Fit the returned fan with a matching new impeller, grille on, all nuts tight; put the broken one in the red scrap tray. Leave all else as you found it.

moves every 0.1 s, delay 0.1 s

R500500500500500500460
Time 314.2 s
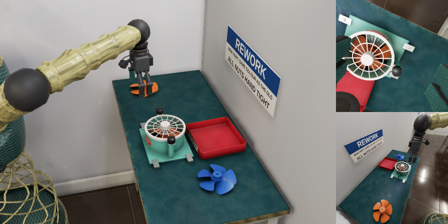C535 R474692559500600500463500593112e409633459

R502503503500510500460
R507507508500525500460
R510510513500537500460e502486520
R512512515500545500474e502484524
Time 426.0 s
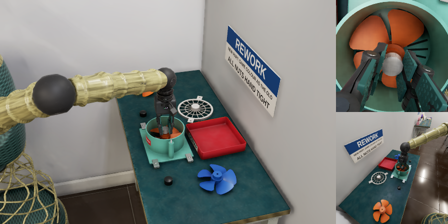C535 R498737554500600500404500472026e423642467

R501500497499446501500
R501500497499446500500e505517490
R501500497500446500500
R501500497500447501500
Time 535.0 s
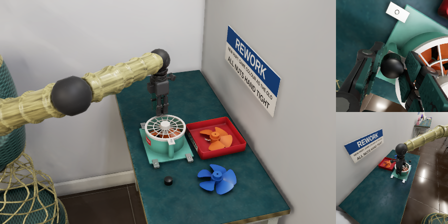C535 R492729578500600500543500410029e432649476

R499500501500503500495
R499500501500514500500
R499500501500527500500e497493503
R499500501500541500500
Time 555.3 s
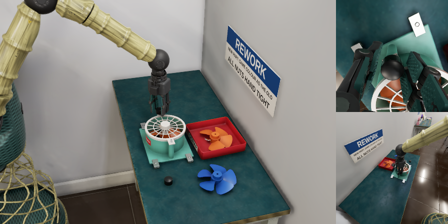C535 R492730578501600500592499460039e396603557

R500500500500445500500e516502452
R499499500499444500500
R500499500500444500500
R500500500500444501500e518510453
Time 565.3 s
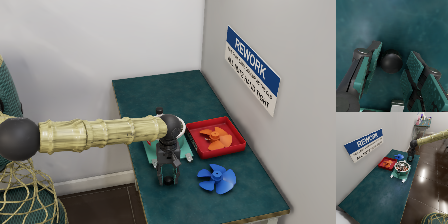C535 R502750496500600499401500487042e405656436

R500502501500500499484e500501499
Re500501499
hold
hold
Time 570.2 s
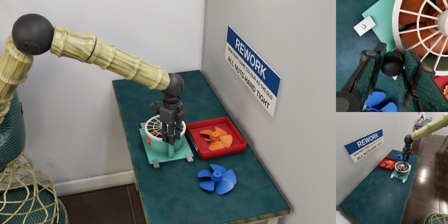C535 R504729529500600500567500574028e406609499

R500503502499556500500
R500503502500555500500
R500503503499557500500e499496551
R500503503499557500500
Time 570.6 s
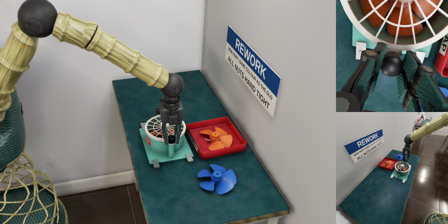C535 R504729529500600500600500502028e405605519

R500503503500556500500
R500503503500556500500
R500503503500556500500e501508549
R500503503500554500500
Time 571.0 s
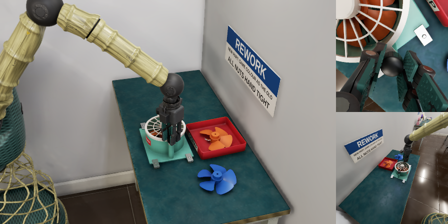C535 R504729529500600500568500427028e405606540

R500503503500547500500
R500503504499536500500e503515545
R500503504500520500500e502512534
R500503504500507500500e501506517
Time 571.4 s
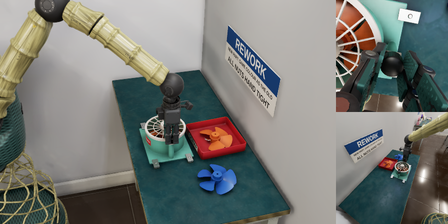C535 R504729528500600500508500400028e406610558

hold
hold
R500503503500500500500
R500503504500500500511
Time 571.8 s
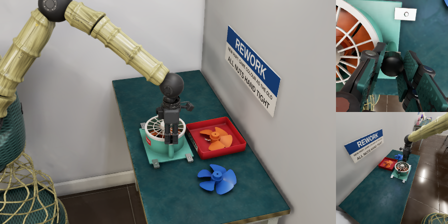C535 R504729528500600500501500400028e406611562

hold
R500502503
hold
R500499500500498500500
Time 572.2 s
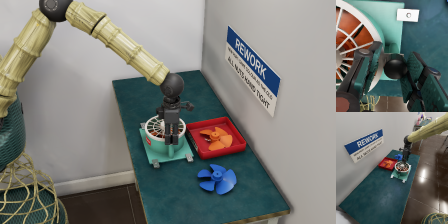C535 R504730530500600500501500400040e406612562

R500500500500487500500
R500500500500473500500
R499500499500459500500
R499499500500450500500e498487457
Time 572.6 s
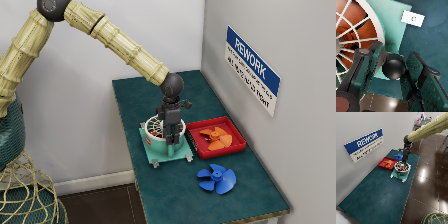C535 R504730529500600500528500404040e406610558

R500499500500445500500
R500499500500445500500
R500500500500445500500
R500499500500445501500e501497450
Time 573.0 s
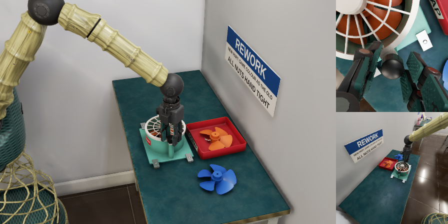C535 R504730529501600499589499454040e405606540

R500499500500445501500
R500500499501445501500
R499500500500445500500
R500499500500445500500e502508452
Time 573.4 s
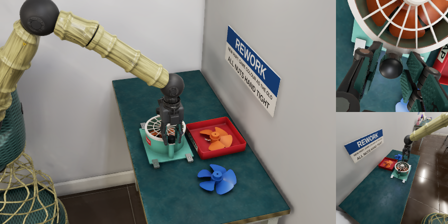C535 R504730529500600500594500535040e406605519

R500499500500446500500
R500500500500446501500
R499500500500445501500e505516454
R500500501500444500500
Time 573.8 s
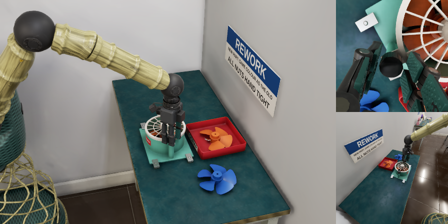C535 R504730529500600499539501592040e406609500

R500500499501446500500
R499500500500446501500e506522460
R499500501500445501500
R500500500500445500500
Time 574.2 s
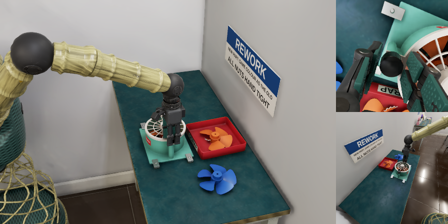C535 R504729529500600500459500591040e409618482

R500500500500444500500e506525468
R499500501500445500500
R499500500500445501500
R500500500500445501500e506525476
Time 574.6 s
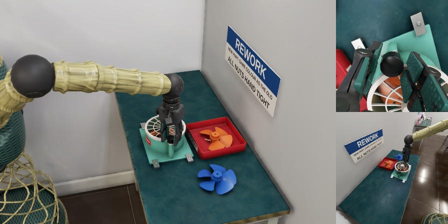C535 R504729529501600500405501532040e411628468

R500500501500444500500
R500500500500445500500
R499500500500445501500e505522482
R499499501500445501500
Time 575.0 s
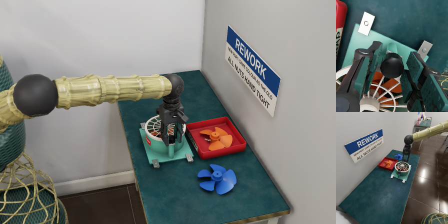C535 R504729529500600499412500452040e413637459

R500500500500444500500
R500500501501446500500e504520487
R499500501500454501500
R500500500500465500500
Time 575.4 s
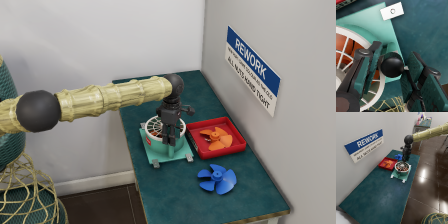C535 R504729529500600500473500404040e415646453

R500499501500480500500
hold
hold
R499500501500501500486
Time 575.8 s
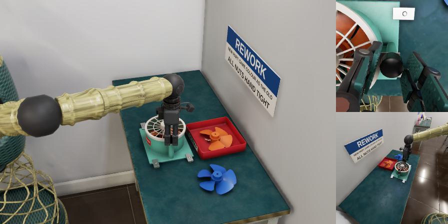C535 R504729529500600500498500400040e416649452

hold
R499499500500500500500
R500499500
R500499500500502500500
R500499500500514500496
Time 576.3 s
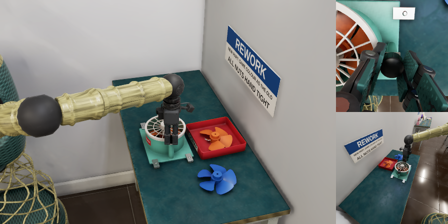C535 R504729529500600500498500400029e416649452

R500499500500527500500e498494503
R500499501500540499500
R500499501500549499500e497485509
R500499501500553499500
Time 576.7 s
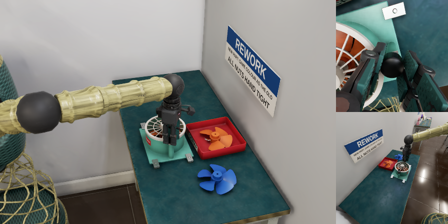C535 R504729529500600500462500408028e415646453

R500499501500554499500
R500499501500555499500e495480515
R500499501499555499500
R500499501499556499500e494478519
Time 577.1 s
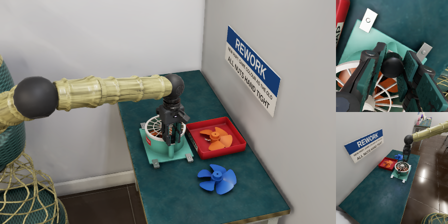C535 R504730529500600500407500463028e413638459

R500499501499556499500
R500499501499557499500
R500499501499556499500e494474527
R500499501499556499500
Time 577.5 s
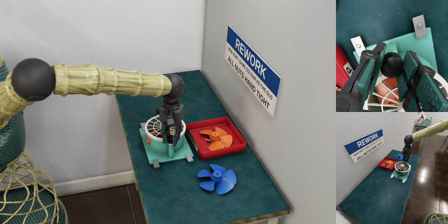C535 R504730529500600500410500544028e411628468

R500499501499556499500
R500499501499556500500e494476536
R500499502499556500500
R500499502499556500500e494478541
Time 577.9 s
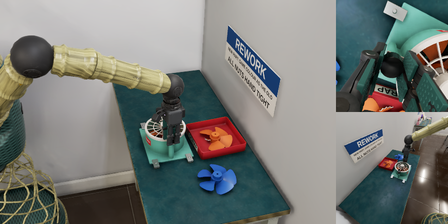C535 R504730529500600501472499596028e409618481

R500499502499556500500
R500499502499556500500e495482545
R500499502499556500500
R500499502499557500500e496487549
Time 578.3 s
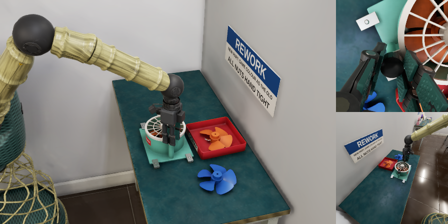C535 R504730529500600501552499585028e407610498

R500499502499557500500
R500499502499556500500
R500499502499555500500e498496549
R500499503499556500500
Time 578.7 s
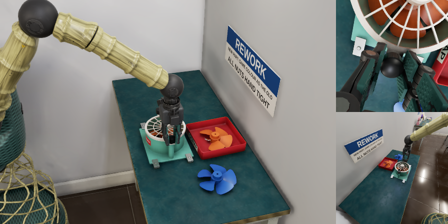C535 R504730529500600500598499518028e405605519

R500499503500556500500
R500499503500557500500e500504550
R500499503500555500500
R500499503500549500500
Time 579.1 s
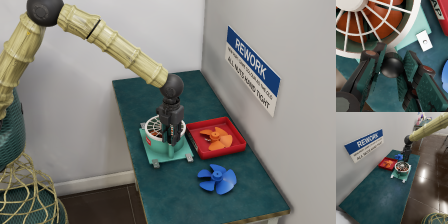C535 R504730529501600500579500439028e405606539

R500499503500538500500
R500498503500523500500
hold
hold
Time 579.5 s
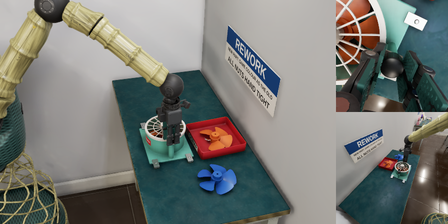C535 R504730529500600500533499406028e405609554

hold
R500498503500499500511
hold
hold
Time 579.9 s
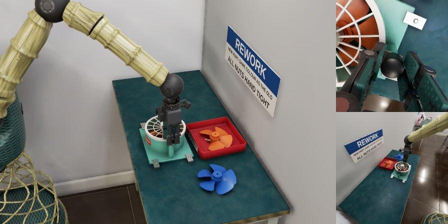C535 R505730529501600500532499405038e405609554

hold
R499501500500498500500
R499501500500486500500e500496485
R499500500500472500500
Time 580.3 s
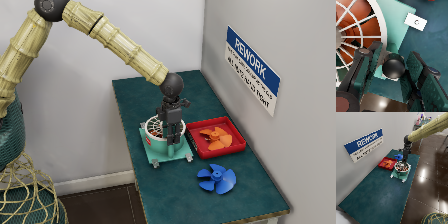C535 R504730530501600499535499406039e405609555

R500499499500459501500
R500499500500449501500
R500500500500445500500e500494450
R500500499501445500500
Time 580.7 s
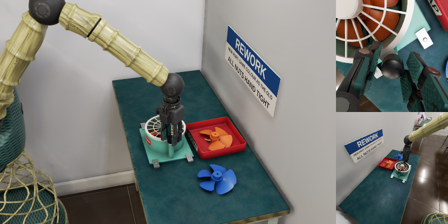C535 R504730529500600499585500447039e405606541

R499499499501444501500
R500499501500443500500e501502451
R500500501500444500500
R500499500500445500500
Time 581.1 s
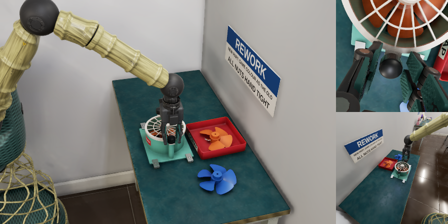C535 R504730530500600500596500528039e405605519

R500500499500444500500e504510451
R499500500500443501500
R499500500500444501500
R500500500500444500500e504519456
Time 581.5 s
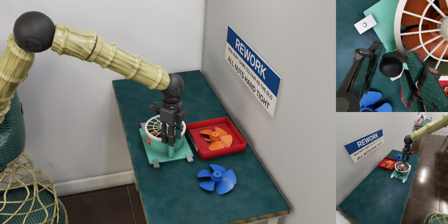C535 R504730529500600500544500590039e407609499

R500499501500444500500
R500499500500445500500
R500500500500444501500e506523462
R499500500500444501500
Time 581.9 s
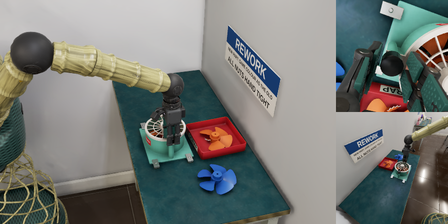C535 R504729529500600499463501593039e408617482

R499500499500444501500e506526466
R499500500500443500500
R500500501500443500500
R500500501500444501500e506525476
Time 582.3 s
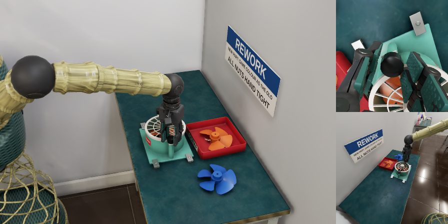C535 R504729529500600499406501534039e411628468

R500500501500444501500
R500501500501444501500
R499500500501445500500e504522482
R499499501500446500500
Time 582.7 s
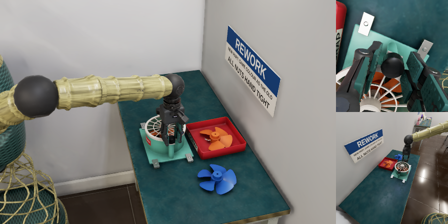C535 R505729529500600500411500454039e414638459

R499500501500446500500e505519487
R500499501500447500500
R499500500500454500500
R499499500500463500500e503513493
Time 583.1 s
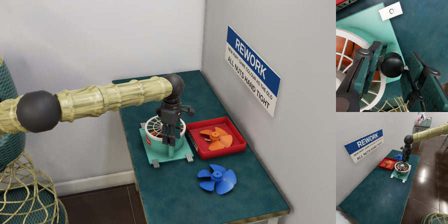C535 R504729529500600500470500405039e415646453

R499499501500477500500
R500500500
hold
R500499501500500500487
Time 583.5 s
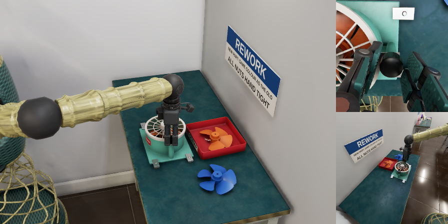C535 R504729529501600500497500400039e416650451

hold
hold
R499500500500500500496
R499500500500501500500
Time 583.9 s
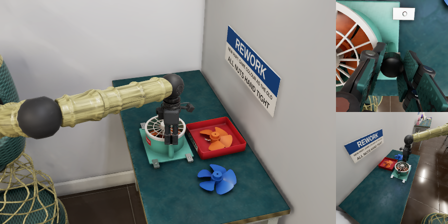C535 R504729529500600500498500400029e416650451

R499500500500511500500
R499500501500525500500
R499500501500538500500e498490506
R499500501500548500500
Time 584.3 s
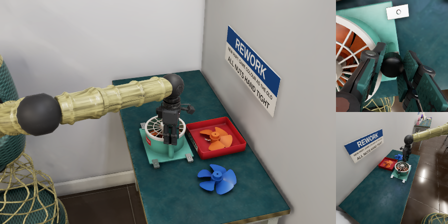C535 R504729529500600500473500404028e416648452

R499500501500552500500
R500500501500553499500e496483511
R500500501500554499500
R500500501500555499500
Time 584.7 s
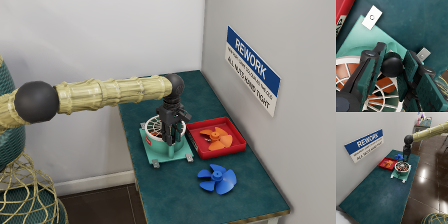C535 R504729529500600500414500450028e414641456

R500500501500556499500e494478518
R500500501500557499500
R500500501500557499500e494476522
R500499501499557499500
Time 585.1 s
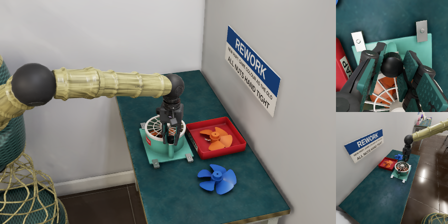C535 R504730529500600501405499530028e412632464

R500499501499557499500e494475529
R500499502499556499500
R500499502499555499500
R500499502499556500500e495476538
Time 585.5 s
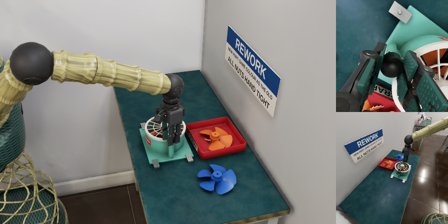C535 R504730529500600501458499591028e409622475

R500499502499557500500
R500499501499556500500e495479543
R500499502499556500500
R500499502499556500500e496484546
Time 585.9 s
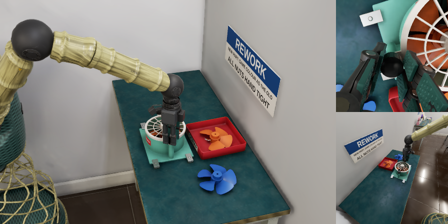C535 R504730529500600501540499592028e407612492

R500499502499556500500
R500499502499556500500
R500499502499556500500e498492549
R500499502499556500500
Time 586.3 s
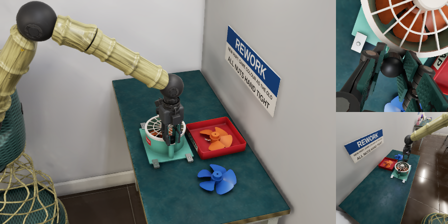C535 R504730529501600501595499532028e405606511

R500499502499556500500
R500499502499556500500e500500551
R500499503500555500500
R500499502500556500500
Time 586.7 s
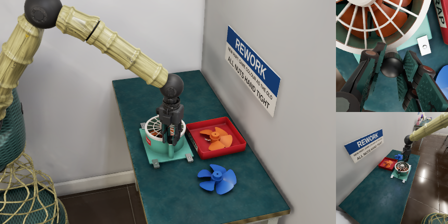C535 R504730529501600500587500451028e405605532

R500499503500550500500
R499499503500541501500e501508535
R499499503500526501500
R499499503500511500500
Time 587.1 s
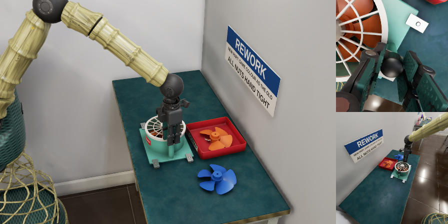C535 R504730529501600500537500407028e405608550

hold
hold
hold
R499499503500499500511
hold
